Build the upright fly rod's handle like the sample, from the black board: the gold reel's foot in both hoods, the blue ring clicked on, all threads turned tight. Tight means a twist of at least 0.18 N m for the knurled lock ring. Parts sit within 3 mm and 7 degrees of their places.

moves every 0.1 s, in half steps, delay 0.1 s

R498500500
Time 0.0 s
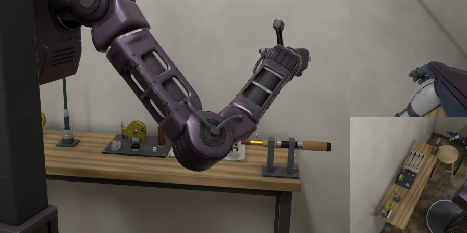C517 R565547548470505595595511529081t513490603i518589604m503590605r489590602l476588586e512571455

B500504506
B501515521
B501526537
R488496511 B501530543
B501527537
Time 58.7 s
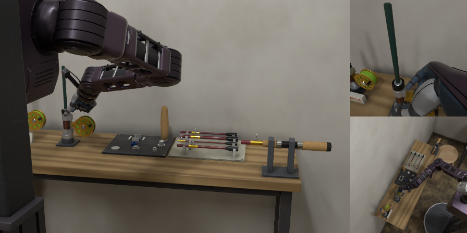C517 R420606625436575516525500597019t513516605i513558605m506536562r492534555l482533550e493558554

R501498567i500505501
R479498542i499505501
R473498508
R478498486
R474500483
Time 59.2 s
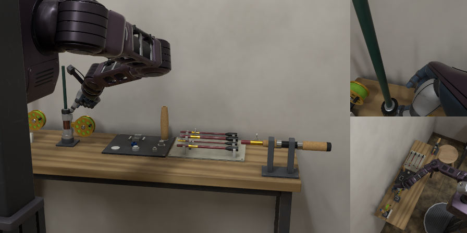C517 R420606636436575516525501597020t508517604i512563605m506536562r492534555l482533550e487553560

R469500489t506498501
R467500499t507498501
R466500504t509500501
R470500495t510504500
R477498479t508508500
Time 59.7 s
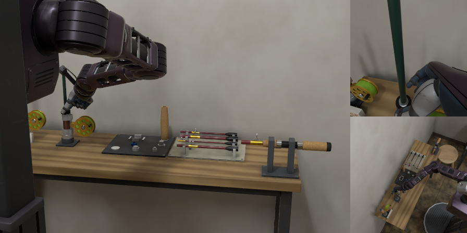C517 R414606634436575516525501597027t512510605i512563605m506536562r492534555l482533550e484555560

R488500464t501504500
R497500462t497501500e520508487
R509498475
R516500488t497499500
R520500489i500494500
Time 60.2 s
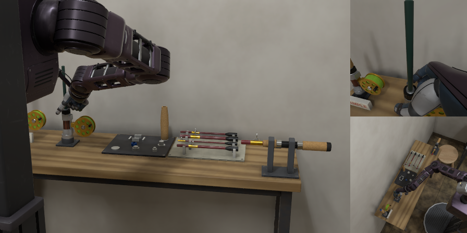C517 R413606628436575516525500597024t514516605i513569606m506536562r492534555l482533550e486557558

R520500481t499500500i500492499
R511500475i500490499
R504500472i500489499
R512500481i501488499
R524500499i502488499
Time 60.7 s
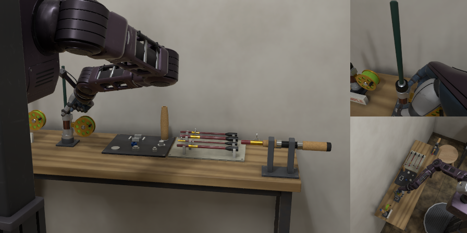C517 R417606624436575517526500597024t513516605i511567605m506536562r492534555l482533550e491558555

R529500538i502494499
R525500572i500502500e474466531
R499500568i499505501e459470536
R479498542i499505501
R473498508
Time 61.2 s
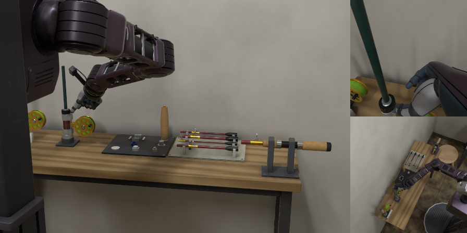C517 R421606636436575516525501597020t513516605i513561605m506536562r492534555l482533550e489553559

R478496486
R474500483t505500500
R469500489t506498501
R467500499t508498501
R466500504t510500501
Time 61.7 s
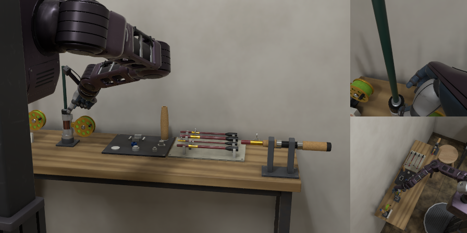C517 R417606634436575516525501597024t506513604i512563605m506536562r492534555l482533550e486554560

R470500495t511504500
R477500479t508508500
R488500464t501504500
R497500460t497501500
R508498473t496500500
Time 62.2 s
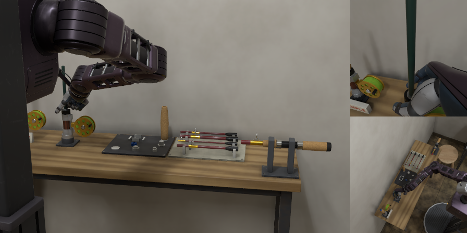C517 R412606630436575516525501597021t517516605i512563605m506536562r492534555l482533550e484557559

R516500490e519494494
R522500489t498500500i500494499e521492493
R520500481i500492499
R513500475i500490499
R504500474i500489499
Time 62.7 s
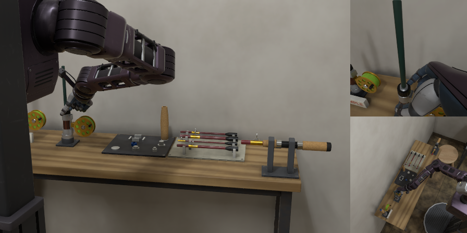C517 R416606627436575516525500597025t513516605i512570606m506536562r492534555l482533550e489557557

R512500481i501488499
R523500493i501488499
R520500499i501494500
Ri500502501
Ri500505501
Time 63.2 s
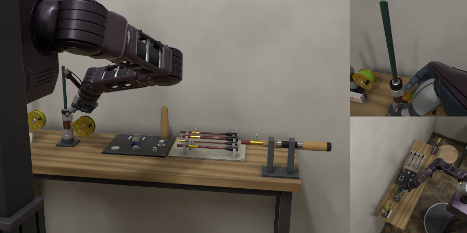C517 R421606624436575516525500597019t513516605i513558605m506536562r492534555l482533550e494557554

hold
Ri500503500
R503498520
R511500557
R508500572e463470535
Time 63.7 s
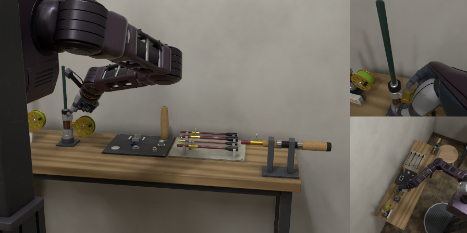C517 R421606627436575516525501597021t513516605i513563606m506536562r492534555l482533550e494556554

R486498555e456478533
R475498524e469492517
R476498495
R476500483t504500500
R472500486
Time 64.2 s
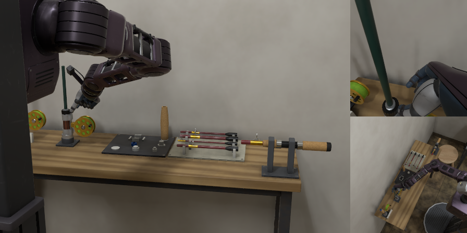C517 R420606635436575516525501597020t508517604i513563606m506536562r492534555l482533550e487552560

R468500495t507498501
R466500504t508499501
R467500499t511502501
R470500486t512506500
R481500470t507508499
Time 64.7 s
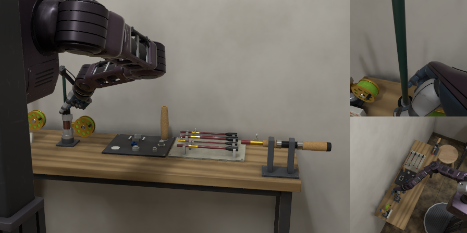C517 R413606634436575516525501597025t514512605i513563606m506536562r492534555l482533550e483554561

R495500460t498503500
R505500466t495500500
R513498485
R519500492e519492494
R524500486i499493499
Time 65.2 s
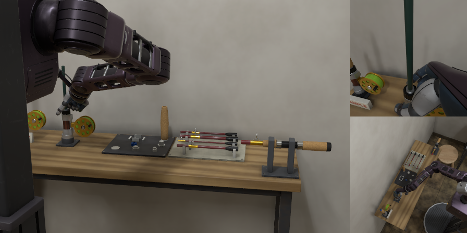C517 R413606628436575516525500597024t513516605i514569606m506536562r492534555l482533550e487557558

R517498478i499491499
R506498472i500489499
R507500476i501489499
R518500488i502489499
R522500507500498500500i502490499
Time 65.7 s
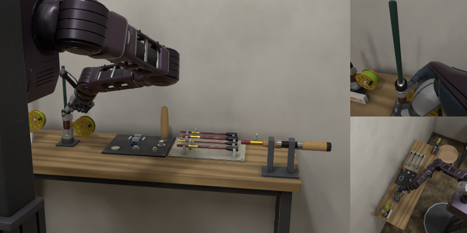C517 R418606624436575517526500597022t513515605i512563605m506536562r492534555l482533550e492557555

R513500528500496500500i500500501
R500502535500488500500i500504501
R490502529500474500500i500505501
R490500519500464500500i500503500e474428541
R488498511500460500500
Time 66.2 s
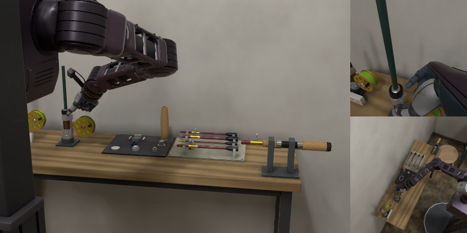C517 R419607630434575508513501599021t513515605i513562606m506536562r492534555l482533550e491552558

R492498510500462500500
R494496512502462500500e414414544
R490494509502468500500e423452530
R479498499500478498500e452484513
R478500495498490498500e479502505
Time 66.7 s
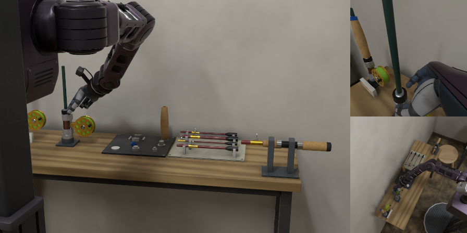C517 R417606632435575488481500598022t513515605i513563605m506536562r492534555l482533550e475532569

Re490502502
hold
hold
hold
R498502498t500506500i500495500
R496504501
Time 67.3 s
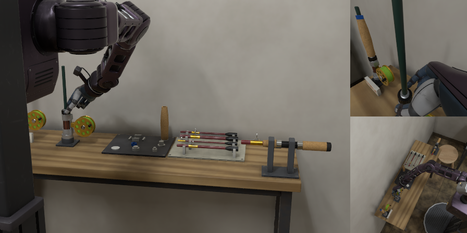C517 R415606631436575485479501598022t513515605i513563605m506536562r492534555l482533550e472532570

Ri500495500
Rt500505500i500495500
Rt499500500i500495500
Rt500501500i500498500
Rt501516495i502484495m500500499r500500499l500500499
Rt503532487i505471486m500500497r500500497l501500498
Rt505541479i507463478
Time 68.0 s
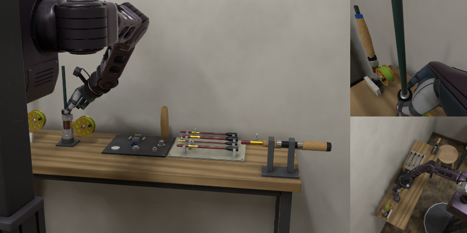C517 R415607632436575485479501598013t513521605i513556606m506536562r492534555l482533550e471533570

R500500498502502500500t505539479m500500497l501501498
R499500496502514500500t506540479i508463478m500500497r500500498l501500498
R499500494500528500500t506539479r500500498l500500498
R496500493500536500500m500500497r500500498l500500498
R497500495500536500500e561586463
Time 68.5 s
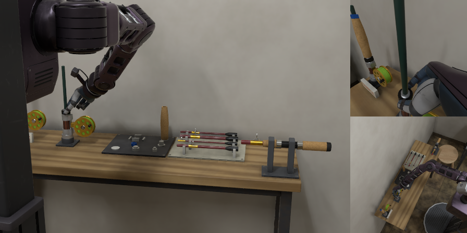C517 R414607631434575492488500599010t512523604i513556605m506536557r492534552l483533547e476535568

R499500496500538500500i508461477m500500497r500500498l500500498
R499500496500538500500
R499500496500538500500
R499500496500540500500t508536480i508460476m500501499r500501498l500501499
R500500498502540500500
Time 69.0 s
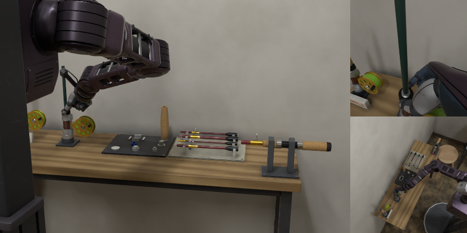C517 R414607631436575513520501598009t510525604i513557605m506536554r492533549l482533544e486554560

R497500497502538500500
R497500497500538500500e476528495
R500500498500536500500m500501499r499501499l500501499
R500500498502524500500
hold
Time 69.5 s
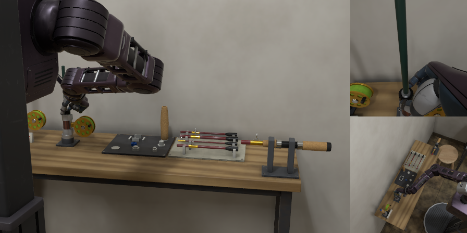C517 R414607631443575533551501586010t510524603i513557605m506538553r492535548l482534543e481564557

R502500500500504500500
hold
Rt511537481r500501500
Rt506520493i503477492
Rt500500499i500499500r500499500
Rt500498500i500502500r500499500
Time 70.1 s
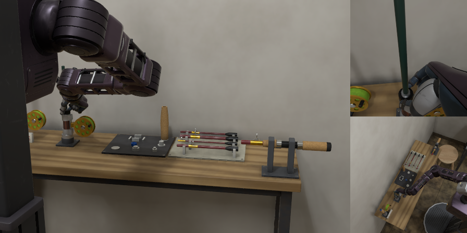C517 R414607631445575536555501583011t510524603i514557606m506538552r491536547l482535543e480565557

R502500498t500497500i499504500
R500500498t500492500i499508499m500499502r500500502l500500501
Rt502492500m500498506r500499503l500498504
Rt502495501i499503500m500498506r500499506l500499503
Rt502499501m500499506l501498503
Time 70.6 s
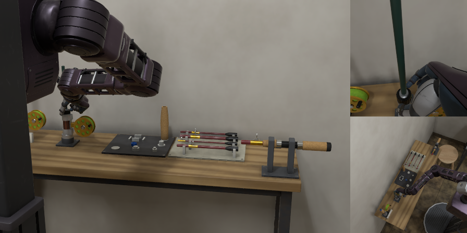C517 R415607631445575536556501583022t510516603i513564605m506537555r492534549l482534544e480565557

Rm499500505l501499504
Rt501501500i500499500r500500502
Rr500500502
R498498498500494500500
R498498500500486500500r500500501l500500501
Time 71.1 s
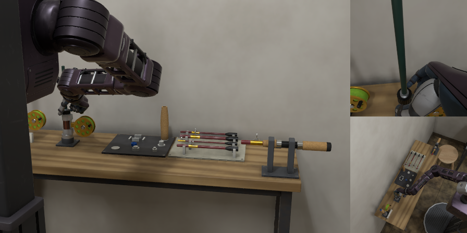C517 R415607631445575536556501583023t512515604i513564606m505536562r492534554l482532549e480565557

R500498500500478500500
R500498500500470500500
R500498502500466500500e522470507
R500498502500464500500
R500498502500466500500
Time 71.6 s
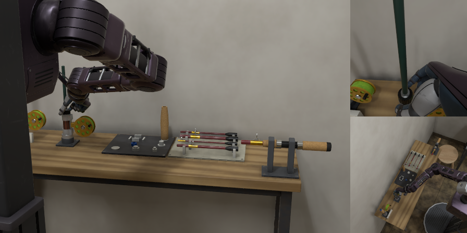C517 R414607631439575524537501593022t512515604i513564606m505536562r492534555l482532550e484561557

R500498502500466500500
R498496502500468500500
R498496500500474500500
R498496500500482500500
R500498500
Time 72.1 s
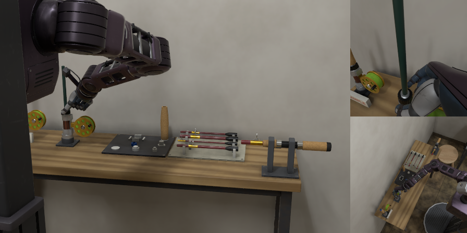C517 R415607631434575506510501600022t512515604i513564606m505536562r492534555l482532550e486551561

hold
hold
R498502498t500505500i500494500
R498504498
Ri500494500
Rt500504500i500494500
